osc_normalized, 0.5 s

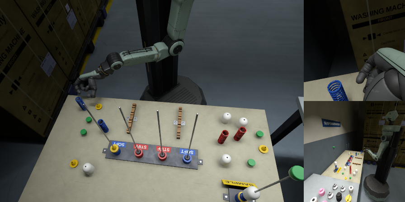R -27 -613 76, 32 -67 -67, -90 -43 0, 26, tips 22 25 129, 22 88 130, 8 53 89, -13 48 80. Base. Camera 712 -630 888, -48 28 -83, 60 79 -8

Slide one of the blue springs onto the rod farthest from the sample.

[0.105, -0.215, -0.114, -0.011, -0.011, 0.001, 0.65, 0.003, 0.026, -0.006, 0.006, -0.032, -0.006, 0.000, 0.000, 0.000, 0.000, 0.000, -0.007, 0.000, 0.000, 0.000]
